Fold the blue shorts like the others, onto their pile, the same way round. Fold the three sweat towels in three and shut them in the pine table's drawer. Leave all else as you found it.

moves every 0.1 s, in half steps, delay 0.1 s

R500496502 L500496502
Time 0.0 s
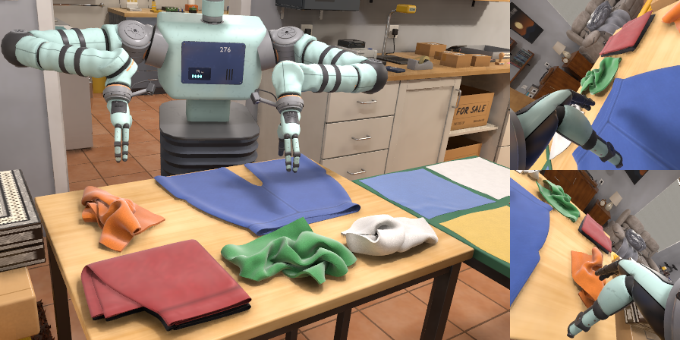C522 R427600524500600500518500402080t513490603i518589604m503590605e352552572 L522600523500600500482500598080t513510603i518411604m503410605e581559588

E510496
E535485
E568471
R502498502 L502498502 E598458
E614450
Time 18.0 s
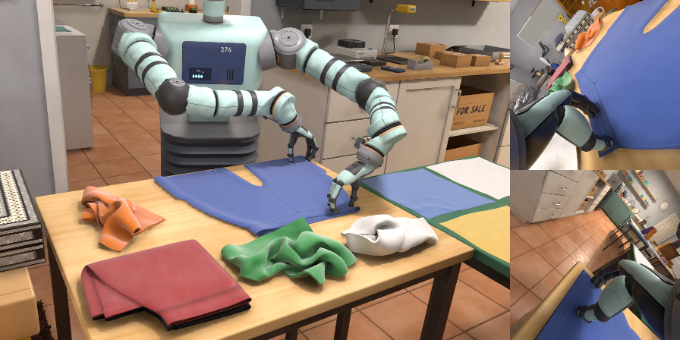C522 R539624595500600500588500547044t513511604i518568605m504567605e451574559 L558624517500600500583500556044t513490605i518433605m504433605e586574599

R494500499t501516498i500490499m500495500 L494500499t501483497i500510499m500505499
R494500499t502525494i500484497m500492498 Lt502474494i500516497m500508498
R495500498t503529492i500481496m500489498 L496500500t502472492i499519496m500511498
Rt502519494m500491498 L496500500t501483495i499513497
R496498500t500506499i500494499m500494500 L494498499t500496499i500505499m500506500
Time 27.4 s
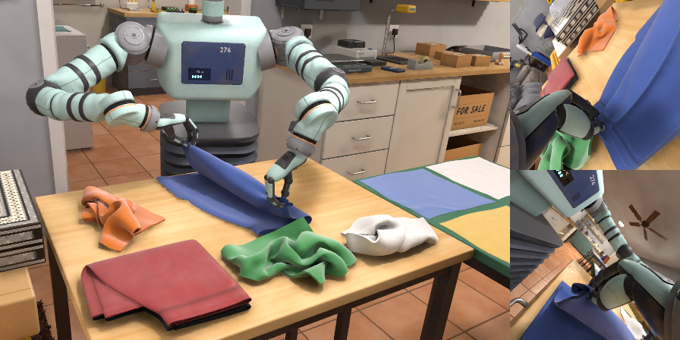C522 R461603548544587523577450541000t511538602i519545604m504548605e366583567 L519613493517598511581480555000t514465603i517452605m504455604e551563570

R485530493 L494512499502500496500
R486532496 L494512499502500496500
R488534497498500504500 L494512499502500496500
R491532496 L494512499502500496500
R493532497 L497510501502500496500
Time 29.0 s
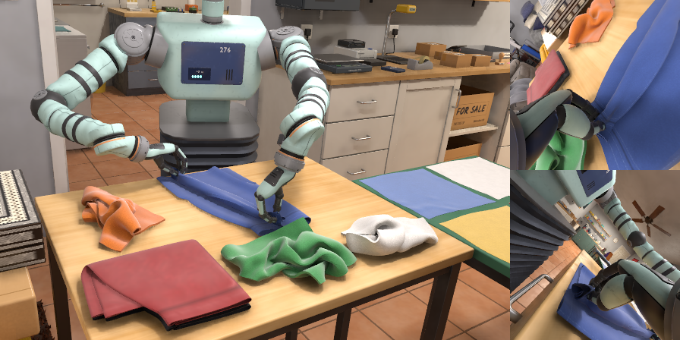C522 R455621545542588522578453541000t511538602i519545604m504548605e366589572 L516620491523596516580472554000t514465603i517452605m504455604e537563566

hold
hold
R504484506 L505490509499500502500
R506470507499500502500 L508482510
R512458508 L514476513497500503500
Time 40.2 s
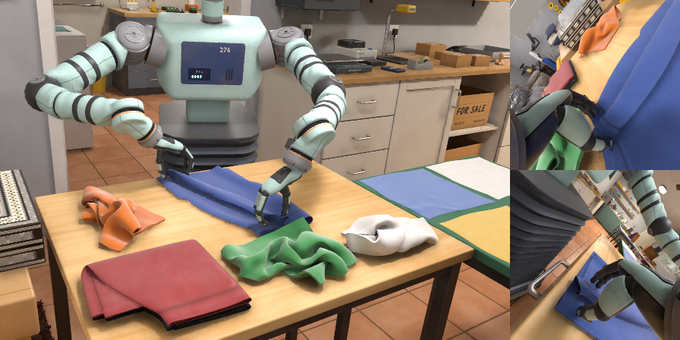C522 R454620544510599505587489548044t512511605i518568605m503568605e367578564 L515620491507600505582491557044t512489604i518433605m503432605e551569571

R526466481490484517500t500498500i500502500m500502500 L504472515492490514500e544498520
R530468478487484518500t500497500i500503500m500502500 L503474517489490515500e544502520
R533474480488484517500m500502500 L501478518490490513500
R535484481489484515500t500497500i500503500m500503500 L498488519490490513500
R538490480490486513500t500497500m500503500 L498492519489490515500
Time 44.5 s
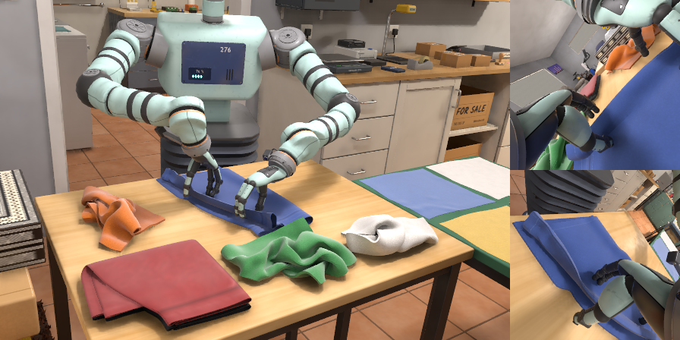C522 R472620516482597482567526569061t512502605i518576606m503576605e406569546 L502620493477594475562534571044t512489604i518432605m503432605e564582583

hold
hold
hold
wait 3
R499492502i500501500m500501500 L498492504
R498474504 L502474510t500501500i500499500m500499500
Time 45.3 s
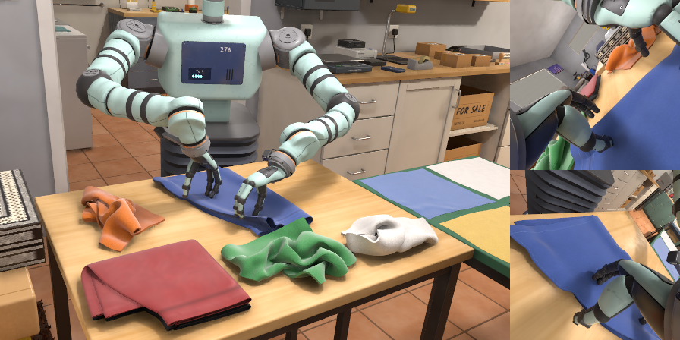C522 R472621515482597482567526569061t512502605i518576606m503576605e406569546 L501620493477594475562534571044t512489604i518432605m503432605e564582583

R498456504t500499500i500502500 L507454514t500502500i500498500m500498500
R499450502500504500500m500501500 L511450520500498500500m500498500
R499454502499510497500 L513456524503496499500t500502500i500498500m500498500
R501468503500518496500 L516468527503494499500
R501480503500524496500 L516480527504492500500i499498500m500499500
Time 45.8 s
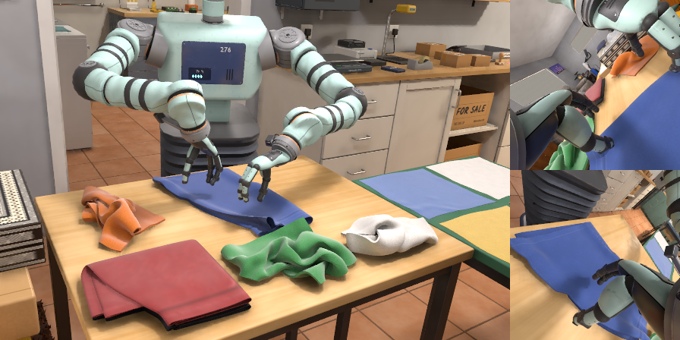C522 R472611516482597482570526567063t512501605i518577606m503577605e404563545 L504611496478594474561534572048t512491604i518431605m503430605e569577584

R503488503500526496500 L516488527505490498500m500499500
R505488504500528496500 L516488527505490498500t500501500i500499500m500499500
R504488506500528496500 L518488528505490498500
R505490509498528495500 L518488528505492498500t500502500i500499500m500499500
R507490508498528495500 L518488528505492498500
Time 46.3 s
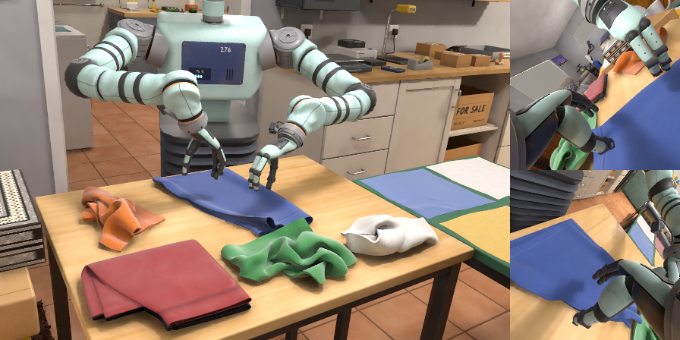C522 R473608516482597486585523547063t512501605i518578606m503577605e399562545 L509607503482595476554530579050t512492604i518429605m503429605e576575589

R509490509500528496500 L520490529505490498500m500499500
R511490509500528496500 L520490529505490498500
R512490512500528496500 L520490529505490498500i500499500m500499500
R512492512500528496500 L520492529505490498500
R514492513498526495500 L520492529505490498500t500501500i500499500m500499500
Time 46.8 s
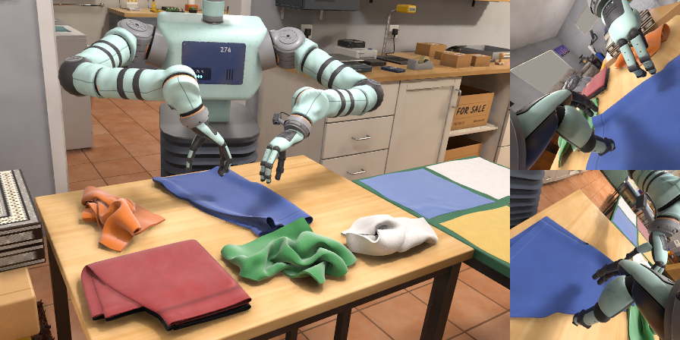C522 R476606519482598490596520522063t512501605i518578606m503577605e396561546 L515605511485597479547525585053t512493604i518428605m503428605e582573594

R516492514498526495500 L520492529505492498500
R517492516500528496500 L522492530505492498500t500502500i500499500m500499500
R517492516500528496500 L522492530505490498500m500499500
R519492517498528495500 L522492530505490498500i500499500m500499500
R520492518498528495500 L521492531505490498500i500499500m500499500
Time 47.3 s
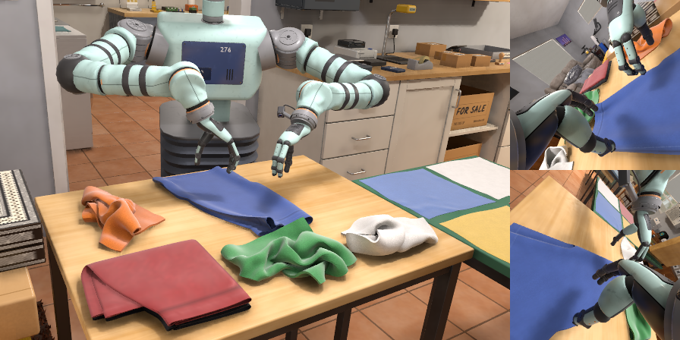C522 R480604522484599494599516496063t512501605i518578606m503577605e395560546 L521604519489598483540520590055t512495604i518427605m503427605e587570599

R520492518500528496500t501499500m500501500 L523492532505490498500i500499500m500499500
R522494519500526496500 L523494532505490498500i500499500m500499500
R524494520500526496500 L523494532505490498500t500501500i500499500m500499500
R525494522498528495500 L525494531505490498500
R527494523498528495500 L525494531505492498500t500502500i500499500m500499500
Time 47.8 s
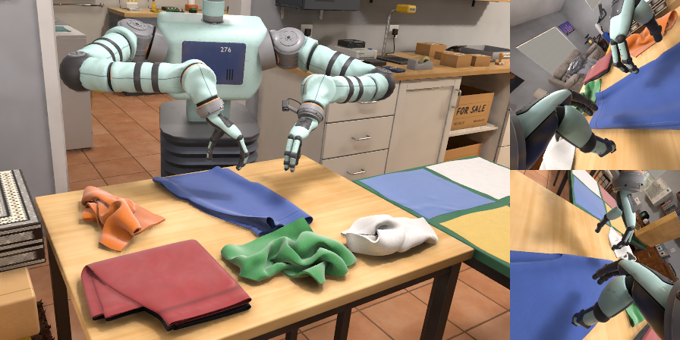C522 R487603527487599497595512470064t513501605i518578606m503578605e398559545 L527603527492599486531516594057t512495605i518426605m503426605e592567606

R529494524500528496500 L525494533505492498500
R528494526500528496500 L525494533505490498500i500499500m500499500
R528494526498528495500 L525494533505490498500i500499500m500499500
R530496527498528495500 L526496534505490498500i500499500m500498500
R531496527500528496500 L526496534505490498500i500499500m500499500
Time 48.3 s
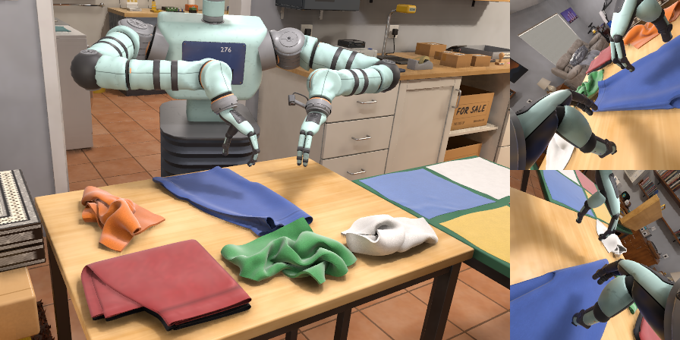C522 R495603533491600499584507446064t513501605i518578606m503578605e405557544 L535602536494599490523511597060t512497605i518424605m503425605e597562614

R533496528500528496500 L526494536505490498500t501501500i500499500m500499500
R535496529498528495500 L527496537506490496500
R534496531500526496500 L528496535506490496500t500502500i500499500m500499500
R534496531499526497500 L528496535505490498500
R536496532497528497500i500501500 L529496537505490498500i500499500m500499500
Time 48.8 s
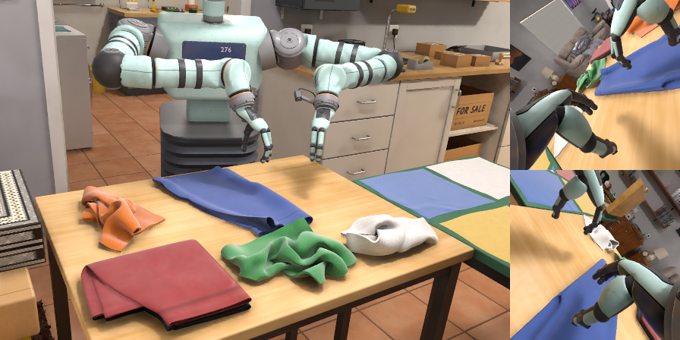C522 R505602541495600500567504426064t513501605i518578606m503578605e418555543 L543602545497600494513506599062t513498605i518423605m503423605e601555623

R540496533498528495500 L529496537503492497500
R540496533500528496500 L529496537505492498500t500501500i500499500m500499500
R536496532500526496500 L528496535505490498500
R531496527498522495500 L524496530503492497500
R525496522499516497500 L518496523503494499500
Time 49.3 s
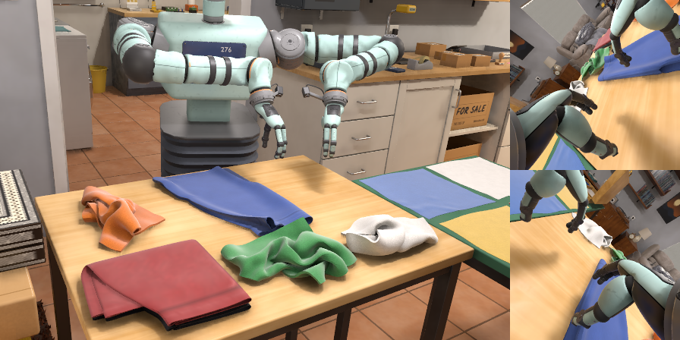C522 R516602549498600501545501411065t513501605i518578606m503578605e435552546 L552602555499600498504502600065t513500605i518422605m503422605e602545634

R519496517499512497500 L511496518503496499500
R508496510 L506498511
hold
R497498501500500500500
R497498501
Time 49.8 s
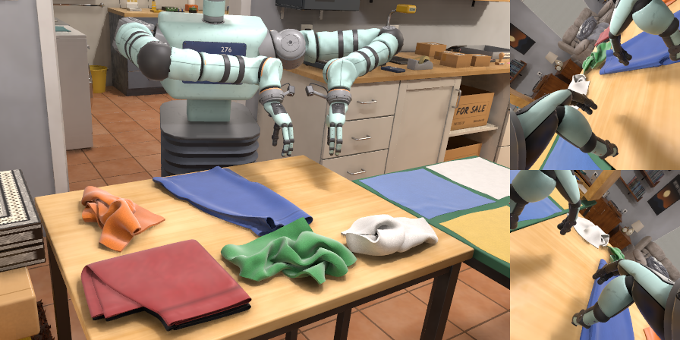C522 R521602552500600500537500407065t513501605i518578606m503578605e442550549 L555602559500600500501500600065t512500605i518422606m503422605e602540638

hold
B501495503
B504487507
B507477512
B510468517
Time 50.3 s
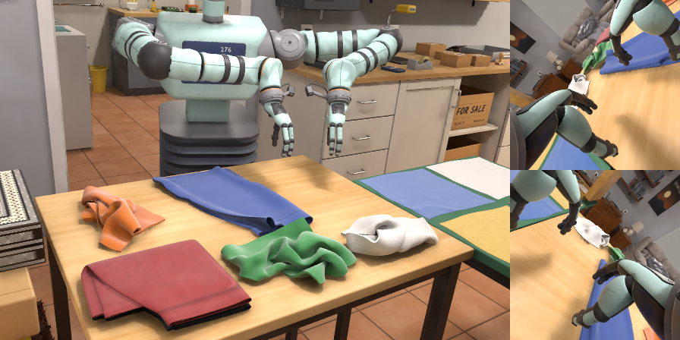C522 R520602552499600500537500407065t513501605i518578606m503578605e440550548 L554602559499600500500500600065t512500605i518422606m503422605e600541638

B513460522
B515453526
B517447530
B519442532
B520439534
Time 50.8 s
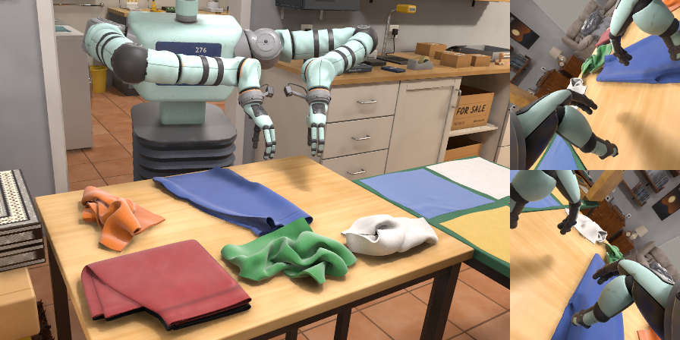C522 R507602545500600500545500411065t513501605i518578606m503578605e428551534 L540602555500600500492500600065t512500605i518422605m503422605e580541638

B521437535
B521435535
B521436535
B520439534
B519442532
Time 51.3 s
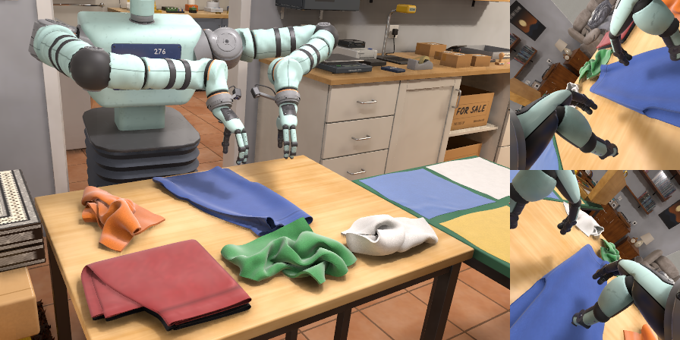C522 R489602533500600500557500418065t513501605i518578606m503578605e413551511 L521602547500600500478500598065t512500605i518422606m503422605e549541635

B517447530
B515453526
B513460522
B510465515
B507471513
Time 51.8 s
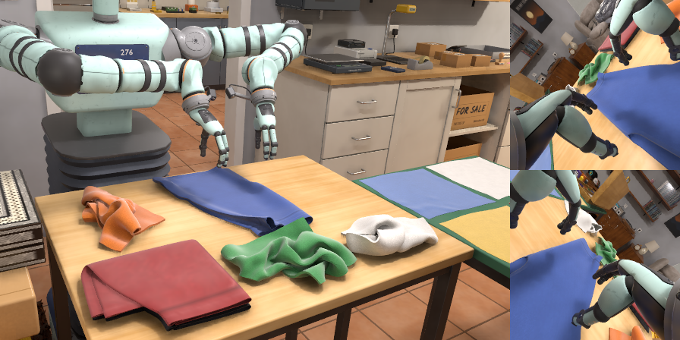C522 R479601524500600499565500424065t513501605i518578606m503578605e404551492 L510601542500600499468501595065t513500605i518422605m503422605e527541630

B504483508
hold
L492504503510496487500
L523520514511496489500
L530522510511496489500
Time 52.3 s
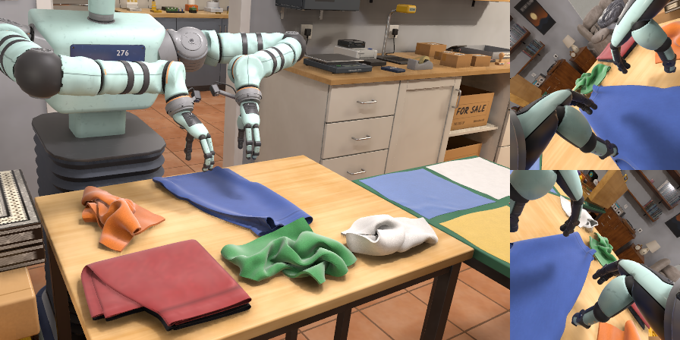C522 R471601518501600500567500426065t513501605i518578606m503578605e394551481 L498599535495600496467502594065t513500605i518422605m503422605e521546621

R499504493 L517514500511498486500
L506508497513498485500
L508510503514496480500
L517512509
L523514511513496482500
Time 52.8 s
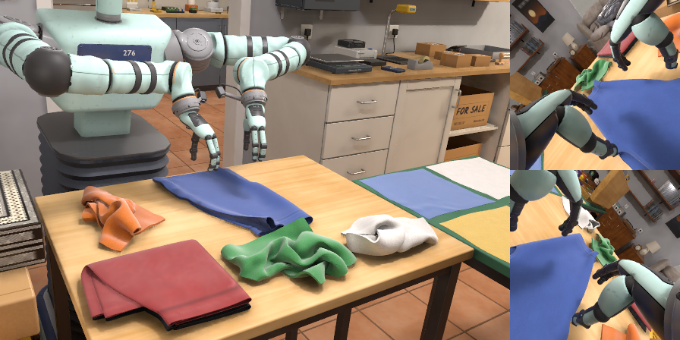C522 R474602518500600500566500425065t513501605i518578606m503578605e394551481 L502601536496600498467501594065t513500605i518422605m503422605e522547620

R500502503
R494502497500500500500 L507508501509498489500 E497498
E484493
L507508501510496487500 E468487
L513510504 E463486
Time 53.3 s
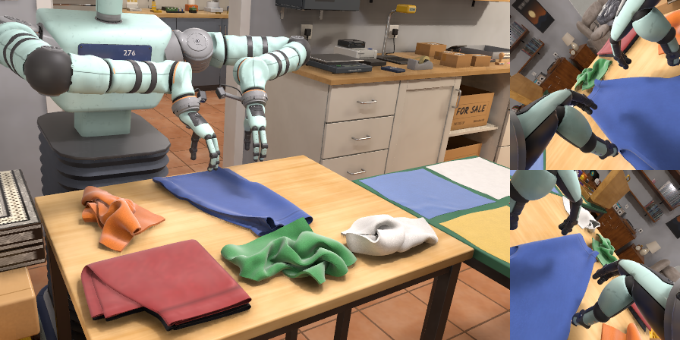C522 R474602519500600500567500425065t513501605i518578606m503578605e394551481 L502601537497600498467501594065t513500605i518422605m503422605e522547621

hold
hold
hold
hold
hold
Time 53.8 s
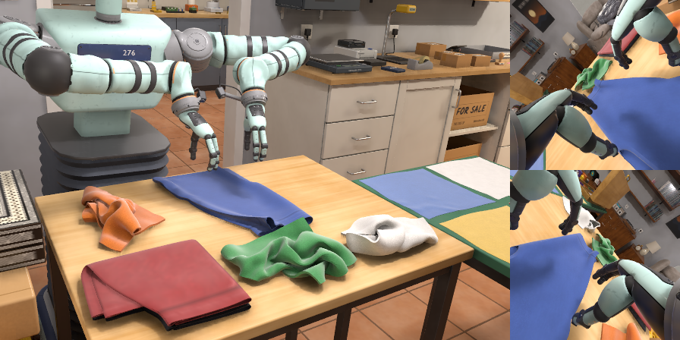C522 R474602519500600500567500425065t513501605i518578606m503578605e394551482 L502601537497600498466501594065t513500605i518422605m503422605e522547620

hold
hold
R496508499t500499500m500501500 L512518504i500499500m500499500
R496516499 L510526503
R496522499 L512534501
R495528496i500501500 L512538501510496483500t500501500
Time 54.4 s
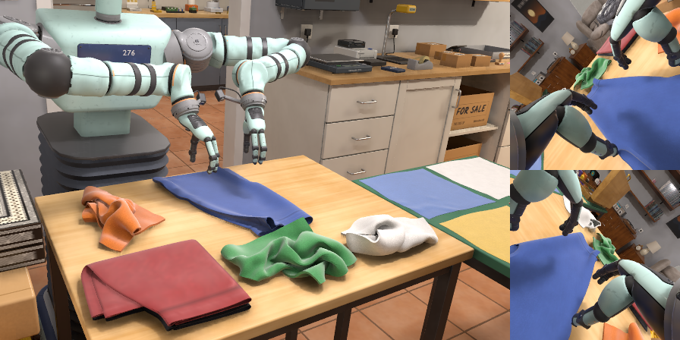C522 R474604519500600500567500426066t513500605i518578606m503579605e394552482 L502603537497600498466501594066t513500605i518421606m503421605e522548620

R495530496 L510540500
R495532496t500499500 L510540500i500499500
R495532496 L509540502
R495532496m500501500 L509540502m500499500
R495532496 L509540502
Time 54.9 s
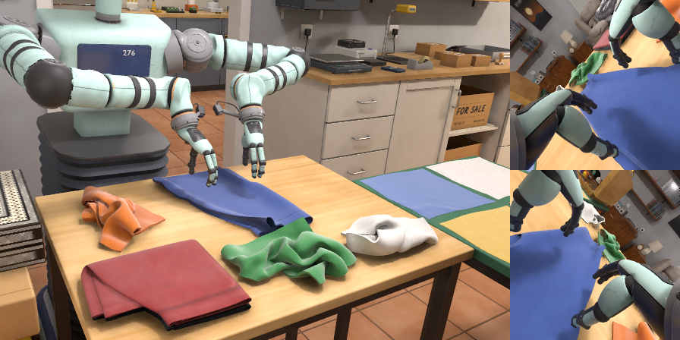C522 R473612519500600500567500426067t513499605i518579606m503579605e394557482 L502612536499600499466500594067t512501605i518420606m503421605e523555618

R497532498500500497500 L509538502510496487500
R497532498 L508538503
R496532495 L508538503
R495530496 L505536504
R497528498 L506532505
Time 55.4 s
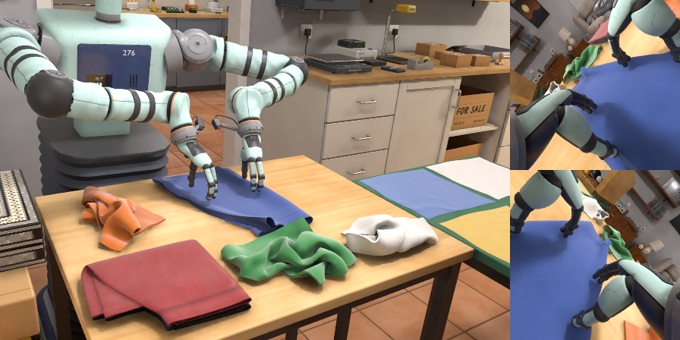C522 R473620519500600500567500426068t513499605i518579606m503580605e394562483 L502621536500600501466500594068t512501604i518420606m503420605e522562617

R497522498 L508526503
R497516498 L506520502
L506512502
Ri499501500
L508510503506498492500
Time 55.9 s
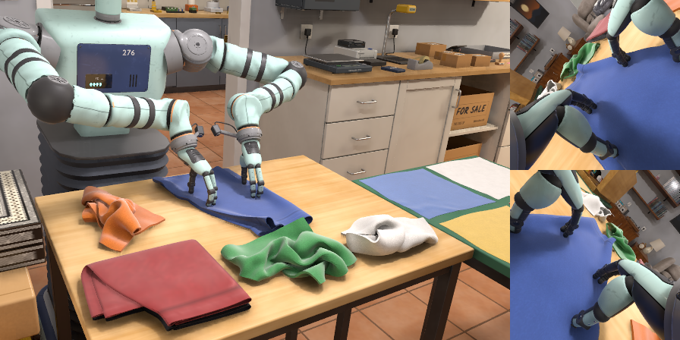C522 R473624519501600500567499426068t513499605i518579606m503580605e394565484 L502624536501600500465500594068t512501604i518420606m503420605e522565617

Rm501500500 Lm501500501
L506510502
Rt500502500i500499500m501498500 Lt500498500i500502500m501502501
R497506498t500504500i500498500m500498500 L506512502t500495500m500502500
Rt500513501i500492501m500495500 Lt500488501i500507501m500504500
R496506495t501525499i500485500m500491499 Lt501478500i500514501m500508500
Rt502531496i500480499m500488499 L508514503t502471497i499519499m501511499
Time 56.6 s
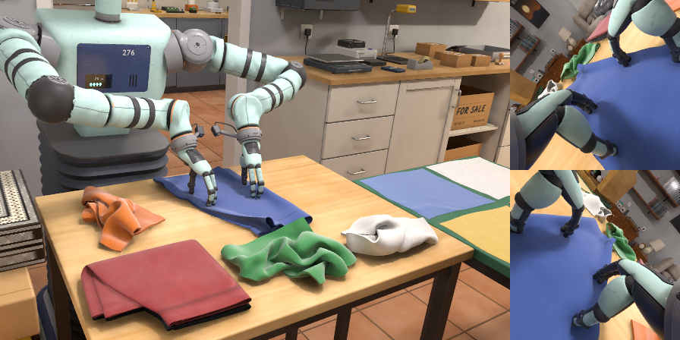C522 R473624519501600500567499426064t513502605i517578606m504579605e394565484 L502624535501600500465501594064t512498605i518422606m503421605e522565617

Rt502528495i500482498m500489499 L508514503t502475496i499517498m500510499
R498508496t501519495i500484497m500486499 Lt501483496i500515498m500511499
Rt500506499i500490498m500489500 Lt500494498i500511498m500510499
Rt499498501i499494499m500492500 Lt499501500i500508499m500508500
Rt499496502 Lt499504502i499505500
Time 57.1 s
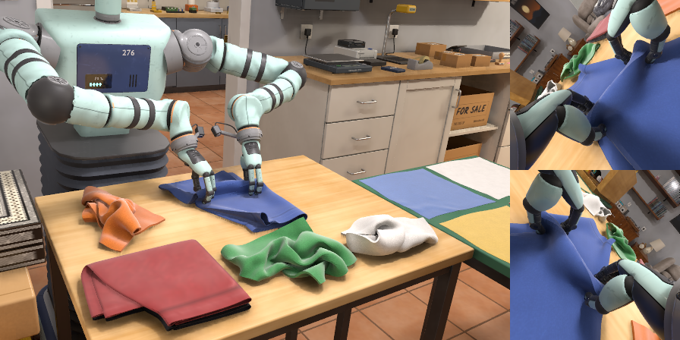C522 R474624518501600500567499426013t514533601i518557604m504561604e394565484 L502624535501600500466501594019t514470602i518439605m503437604e522565617

Rt499492502i500502501m500500501 Lt499508502i499499500m500499501
Rt499483502i500510501m500508501 Lt499516502i500492501m500492501
Rt500478502i500515501m500513501 Lt500520502i500488501m500488501
Rt500480501i500515501m500513501 Lt500519501i500487501m500488501
Rt500484500i500513500m500511500 Lt500516500i500489500m500490501
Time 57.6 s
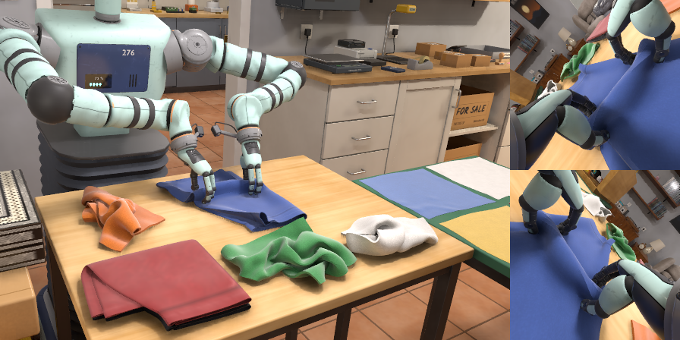C522 R473624519501600500567499426033t513518604i518563605m504565605e394565484 L502624536501600500466501594034t513482604i518436605m503435605e521565617

Rt500488499i500509499 Lt500512499i500491499m500493500
Rt500491499i500507499m499505500 Lm500494500
Rt500499500i501500500m499499500 Lt500502500i500498500m500498500
Rt500507500i500496500 Lt500490501i500506501m500503501
Rt501519499i500488500m500494500 Lt501479499i500513500m500507500
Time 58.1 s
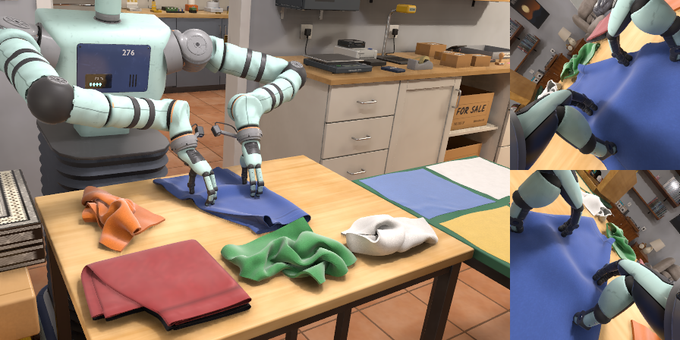C522 R473624519501600500567499426061t512502604i518576605m503575605e394565484 L502624536501600500466501594060t513498604i518425605m503426604e521565617

Rt502529496i500482499m500491499 Lt502469496i500520498m500511499
Rt502531494i500480498m500488499 Lt502469493i500521496m500511498
Rt501520495m500490499 Lt501481495m500510499
Rt500506499m500493500 Lt500496499i499509499m500506500
Rt500499501i499495499m500496500 Lt500503502i499505500
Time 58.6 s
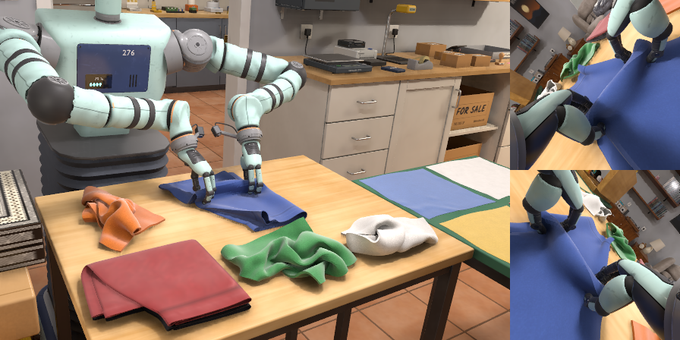C522 R474624518501600500567499426014t514533600i518557604m503562604e394565484 L502625535501600500466500594012t514466600i518444603m503440603e522566617

Rt500494503i500499500m500499501 Lt499507503i500500501m500500501
Rt499486503i500506501m500504501 Lt499514503i500494501m500495501
Rt499482503i500510501m500507501 Lt499518503i500489502m500492502
Rt499483502i500511501m500507501 Lt499517502i500489502m500492502
Rt500486501i500510501m500506501 Lt499515501i500489501m500493501
